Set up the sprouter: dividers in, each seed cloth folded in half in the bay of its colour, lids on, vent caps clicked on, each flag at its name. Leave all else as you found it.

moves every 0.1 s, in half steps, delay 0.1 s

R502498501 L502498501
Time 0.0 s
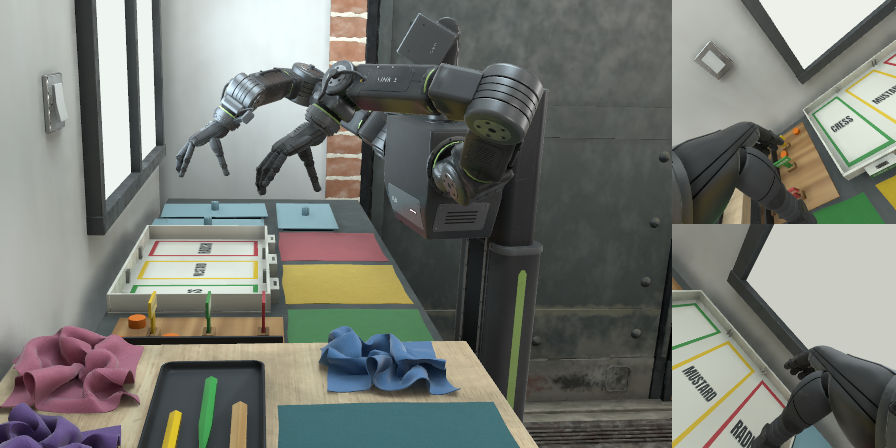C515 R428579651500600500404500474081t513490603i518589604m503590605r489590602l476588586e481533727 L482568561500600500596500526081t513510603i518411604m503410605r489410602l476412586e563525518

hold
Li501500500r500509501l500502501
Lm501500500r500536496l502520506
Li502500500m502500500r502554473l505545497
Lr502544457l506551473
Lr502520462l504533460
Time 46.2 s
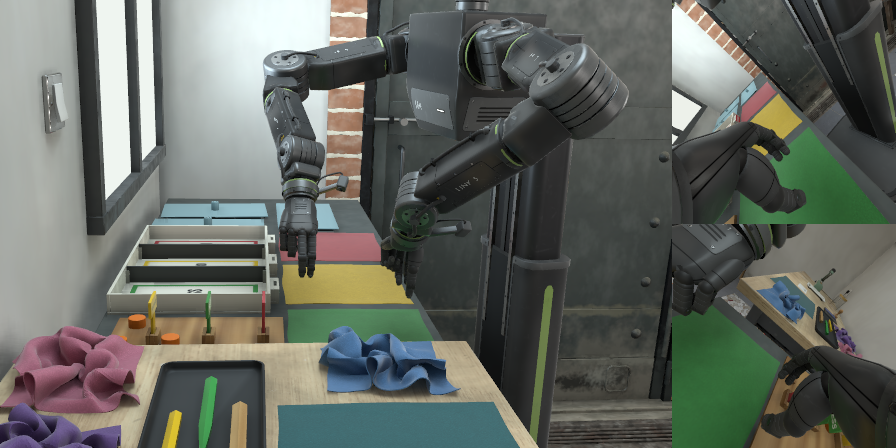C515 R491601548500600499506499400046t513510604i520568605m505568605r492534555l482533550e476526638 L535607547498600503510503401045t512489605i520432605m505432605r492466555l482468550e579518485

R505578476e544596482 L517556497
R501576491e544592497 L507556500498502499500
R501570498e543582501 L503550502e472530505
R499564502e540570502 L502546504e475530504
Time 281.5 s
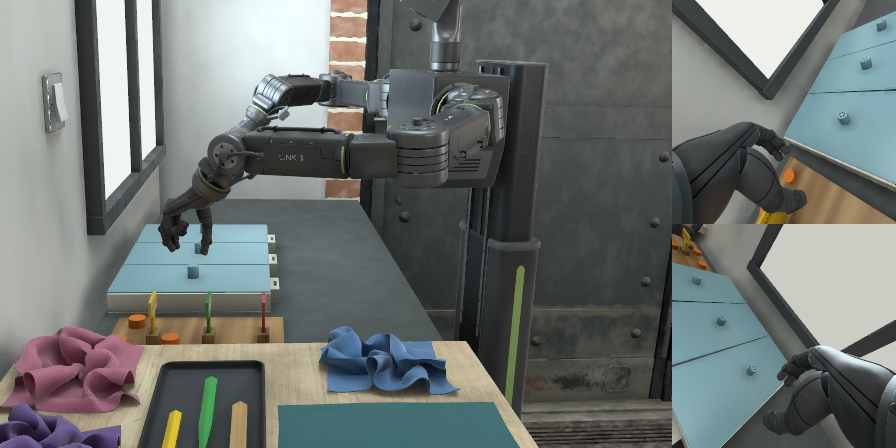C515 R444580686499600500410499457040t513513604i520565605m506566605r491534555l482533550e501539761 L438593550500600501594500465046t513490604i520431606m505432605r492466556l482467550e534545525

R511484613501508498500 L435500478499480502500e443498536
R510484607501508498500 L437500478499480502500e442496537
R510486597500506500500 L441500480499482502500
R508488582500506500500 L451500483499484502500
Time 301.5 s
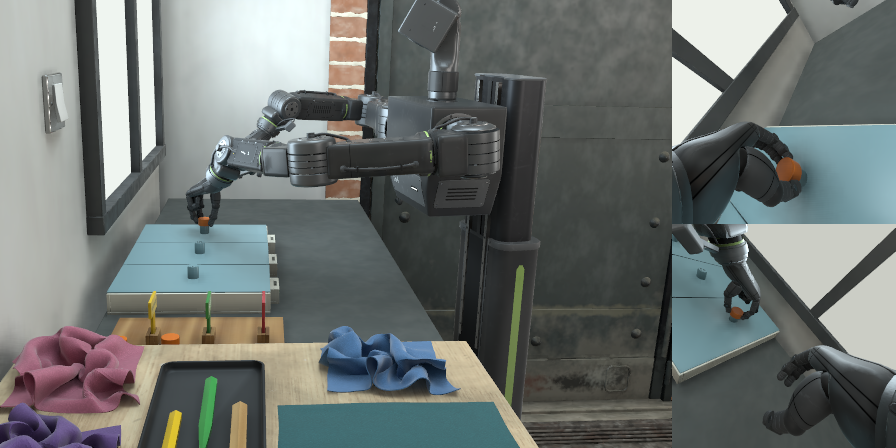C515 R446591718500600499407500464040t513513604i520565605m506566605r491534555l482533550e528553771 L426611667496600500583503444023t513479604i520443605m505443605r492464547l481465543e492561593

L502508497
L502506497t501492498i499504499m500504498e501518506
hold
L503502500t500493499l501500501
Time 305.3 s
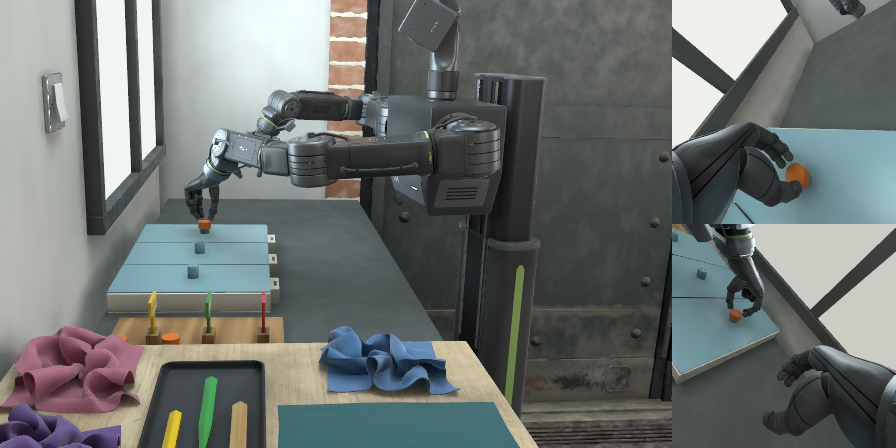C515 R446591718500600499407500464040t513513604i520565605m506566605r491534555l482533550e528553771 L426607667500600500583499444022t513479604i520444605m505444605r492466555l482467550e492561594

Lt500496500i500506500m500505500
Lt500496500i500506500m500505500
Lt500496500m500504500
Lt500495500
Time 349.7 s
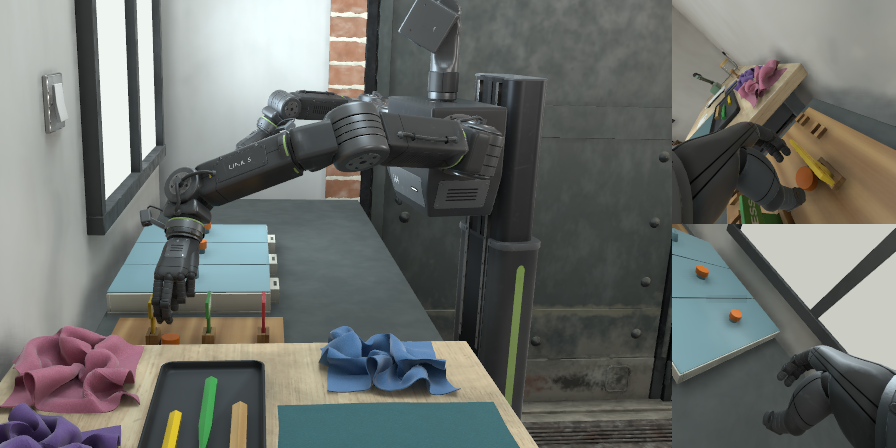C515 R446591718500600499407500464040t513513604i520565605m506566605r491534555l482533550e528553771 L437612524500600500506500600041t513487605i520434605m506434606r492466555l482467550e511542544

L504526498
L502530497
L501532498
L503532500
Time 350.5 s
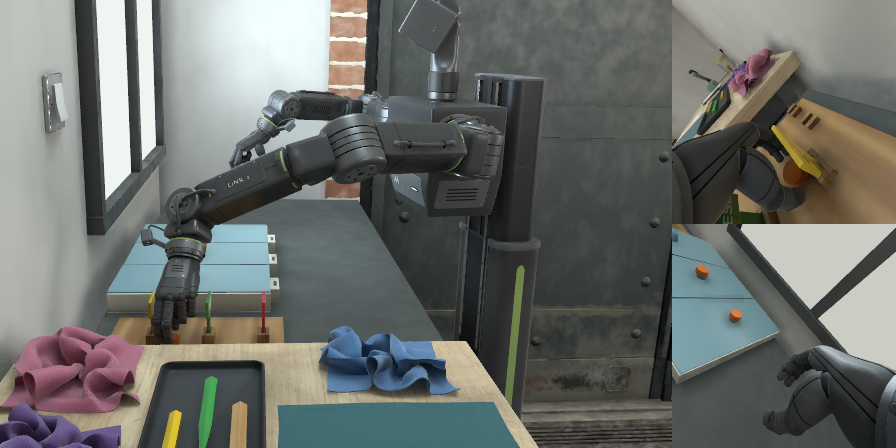C515 R446591718500600499407500464040t513513604i520565605m506566605r491534555l482533550e528553771 L437621524501600500506500600041t513487605i520434605m506434606r492466555l482467550e509548544

L503508500
hold
hold
hold
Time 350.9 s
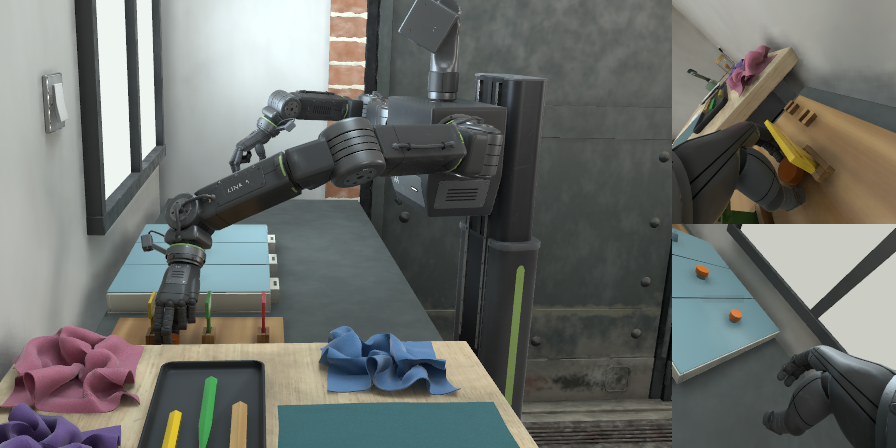C515 R446591718500600499407500464040t513513604i520565605m506566605r491534555l482533550e528553771 L437623524500600500507500600041t513487605i520434605m506434606r492466555l482467550e509549545

Lt500497500i500503500m500503500
Lt500495500i500505500m500506500
Lt500495500
Lt500495499i499502500m500503499
Lt501484496i499507499m499507497r500500498l500500499
Lt500497499i500501500m500502499r499500500l501500500
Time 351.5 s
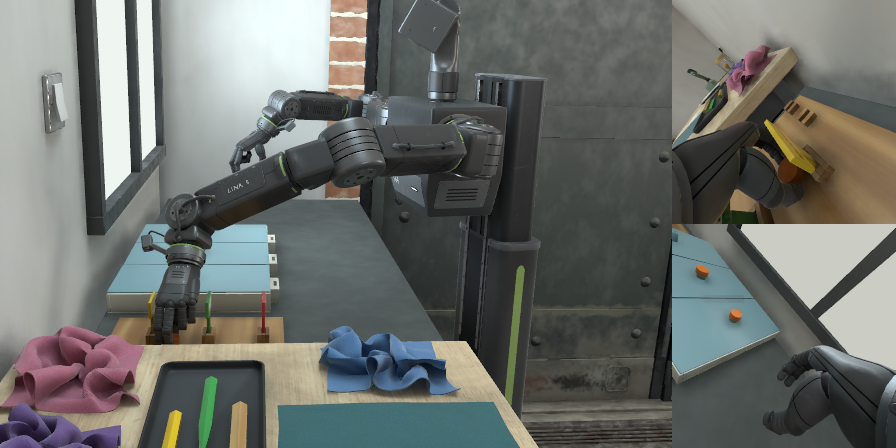C515 R446591718500600499407500464040t513513604i520565605m506566605r491534555l482533550e528553771 L437623524500600500507500600031t513482605i520439605m506439605r492466555l482467550e509549545

Lt500493498i500504499m500505499r500499498l501500499
Lt500494499r500500497l501500498
Lt500494499
Lt500496500i500502500m500503500r500500498l500500498
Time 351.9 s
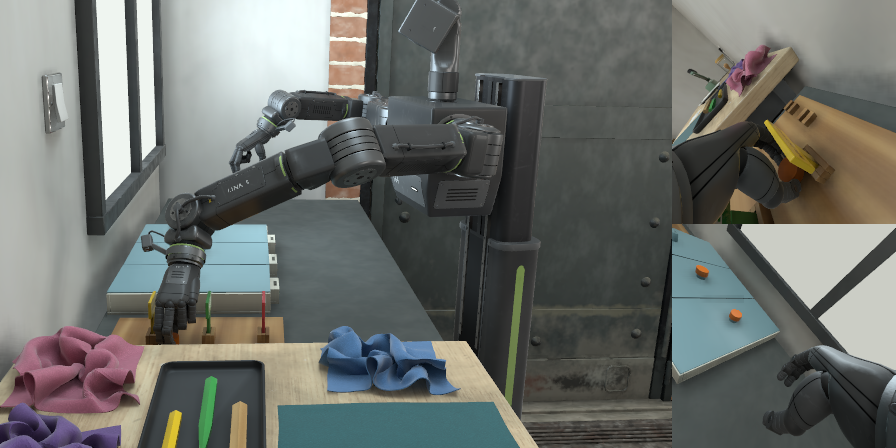C515 R446591718500600499407500464040t513513604i520565605m506566605r491534555l482533550e528553771 L437623524500600500506500600024t513478603i520441605m506442604r492466553l482467548e509549545

Lt500498500i500501500m500501500r500500498l500500498
Lt500499500r500499498
Lt501500500i499500500l500499499
Lt501491498i499504500m500504499r500499500l500500501
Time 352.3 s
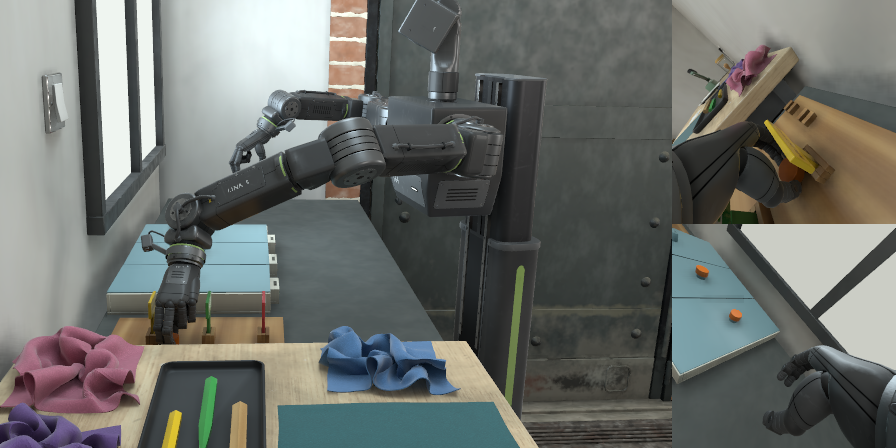C515 R446591718500600499407500464040t513513604i520565605m506566605r491534555l482533550e528553771 L437623524500600500506500600025t513479604i520441605m506442605r492466551l482467546e509549545

Lt502478493i499510498m499510497
Lt504466485i498517495m499516493r500499499l500500499
Lt503467484i498517494m499517492
Lt503469486i498518494m500518493r500500498
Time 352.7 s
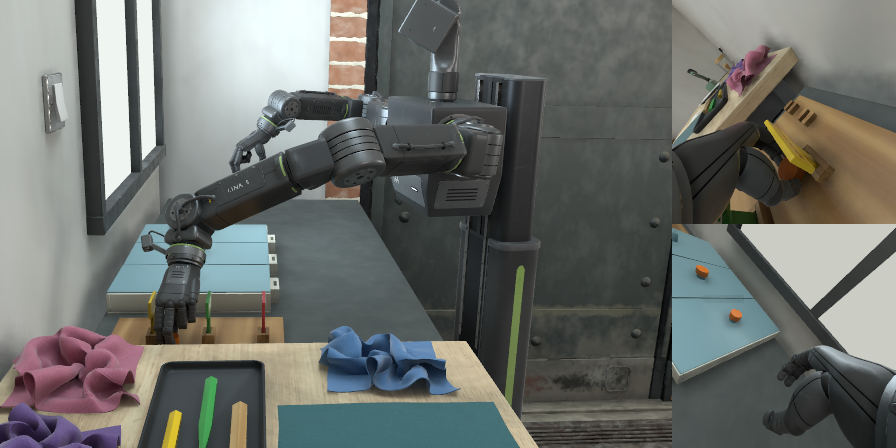C515 R446591718500600499407500464040t513513604i520565605m506566605r491534555l482533550e528553771 L437623524500600500506500600022t514476604i520441605m505443605r492465550l482467546e509549545

Lt502473489i498517495m500516494r499500498l500499498
Lt501477491i499514496m500514495
Lt501481493i499511497m499511496
Lt500486496i499508498m499509497r500499499l500499499
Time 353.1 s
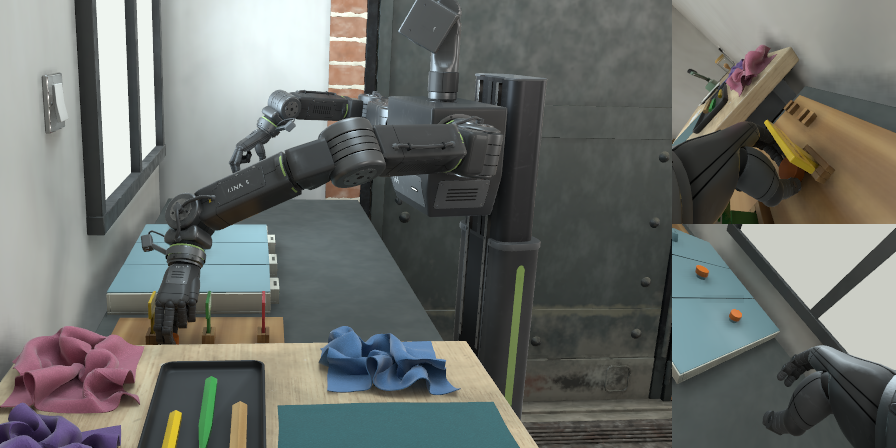C515 R446591718500600499407500464040t513513604i520565605m506566605r491534555l482533550e528553771 L437623524500600500506500600022t513477604i520442605m506443605r491465548l482466544e509549545

Lt500490497i498506499m499507498
Lt500492498i499504499m500505498
L501496498t500492498
L501492498t500490498
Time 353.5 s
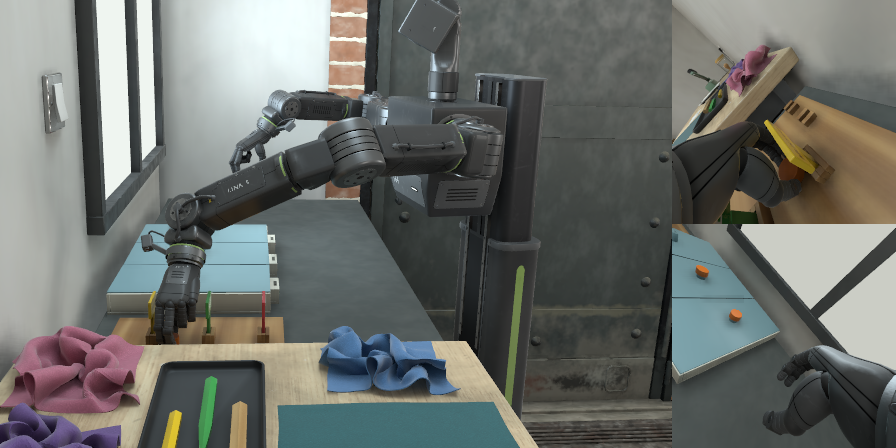C515 R446591718500600499407500464040t513513604i520565605m506566605r491534555l482533550e528553771 L437623524500600500507500600023t513478604i520442605m505443605r491464547l481465543e509549545

L503486500t501485496i499507499m500507498
L503480500t502481494i498508498m500509497
L503476500i498509498
L503476500m500510497
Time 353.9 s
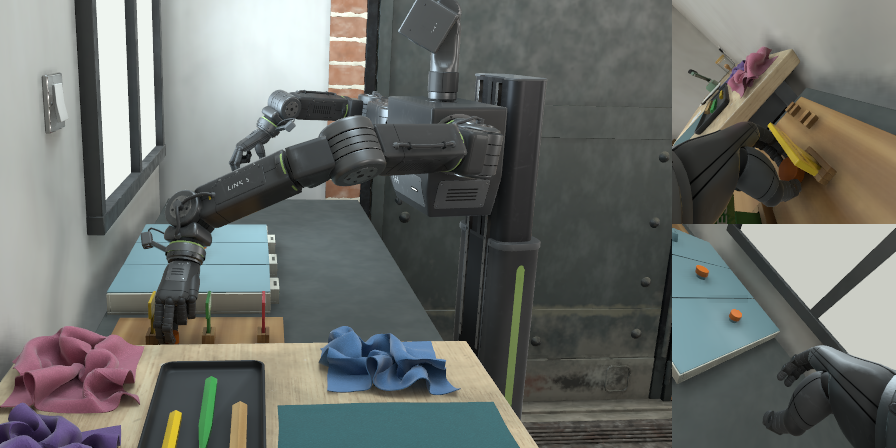C515 R446591718500600499407500464040t513513604i520565605m506566605r491534555l482533550e528553771 L437622524500600500506500600023t513478604i520442605m505443605r491464547l481465543e509548544

L503482500t501483495i499509498
Lt501484496m499509497
Lt501485496i499508498
Lt501487496i499507498m500508497
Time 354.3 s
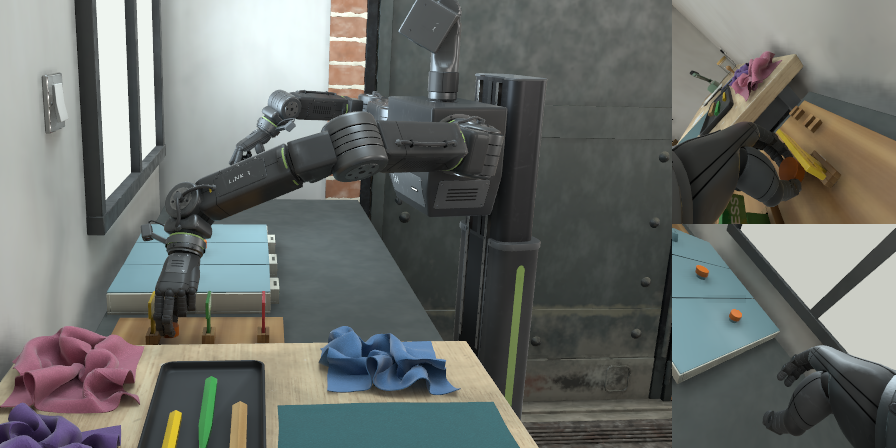C515 R446591718500600499407500464040t513513604i520565605m506566605r491534555l482533550e528553771 L437619524500600500507500600023t513478604i520442605m506443605r491464547l481465543e510546544

Lt500489497i499506499m500506498
Lt500490498i499505499
L503494500e497494505
L503486500t501489497
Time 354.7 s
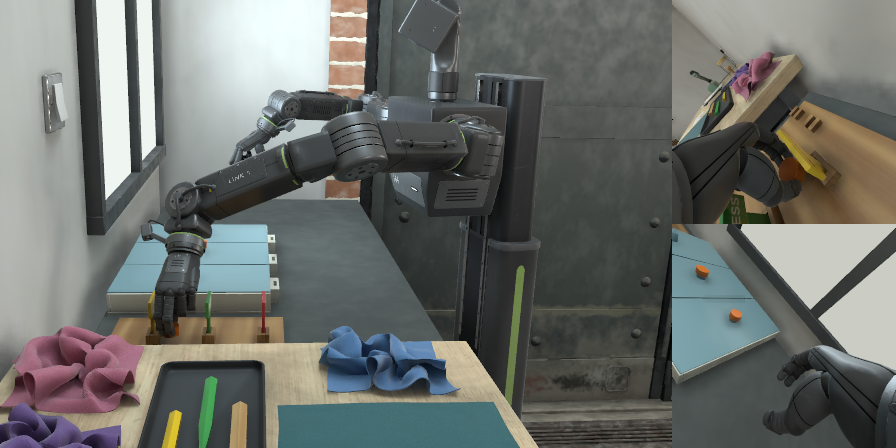C515 R446591718500600499407500464040t513513604i520565605m506566605r491534555l482533550e528553771 L437619524500600500506500600023t513479604i520442605m505444605r491464547l481465543e510546544

L502470501
L503454500
L503438500
L502422501500502500500t500487497i500506499
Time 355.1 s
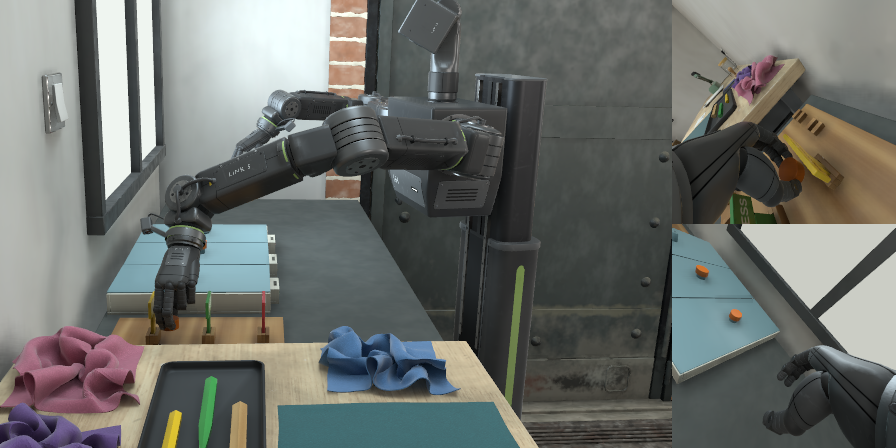C515 R446591718500600499407500464040t513513604i520565605m506566605r491534555l482533550e528553771 L437615524500600500506500600023t513479604i519442605m505444605r491464547l481465543e510544544

L502420511500508500500t500485496m500507497
L502430528500520500500i499507498e518454495
L502452546500530500500t501487496
L501474554500536500500t501488497i499506498m500507498
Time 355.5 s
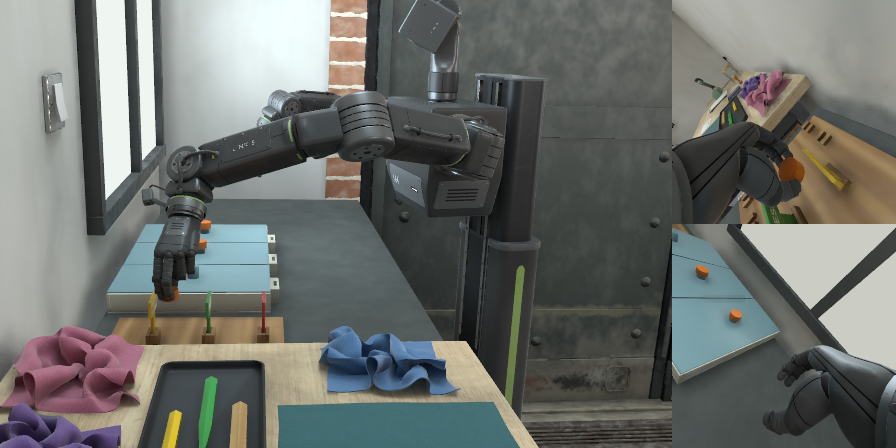C515 R446591718500600499407500464040t513513604i520565605m506566605r491534555l482533550e528553771 L437602526500600500511500599023t513478604i520442606m505444605r491464547l481465543e513537542

L500490559500540500500t501487497
L500498559501540498500t501484496i499507499m500508498
L500500559503540500500i499507498m500508497
L500502559503540500500t501485496
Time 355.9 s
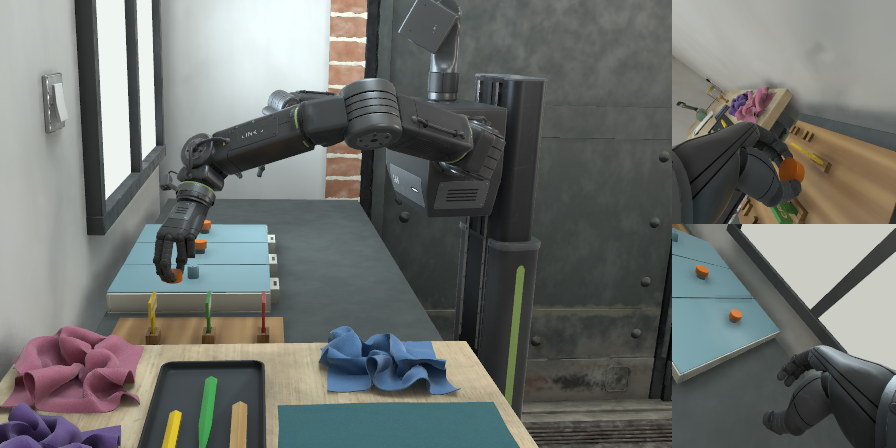C515 R446591718500600499407500464040t513513604i520565605m506566605r491534555l482533550e528553771 L437599535500600499532501595023t513478604i520442605m505444605r491464547l481465543e516533541

L502502560502540501500t501487497i499507498m500507497e508490496
L502500560500540500500t501488497i499505499e504488501
L500500559500540500500m500506498e500490503
L500500559500540500500t501488497
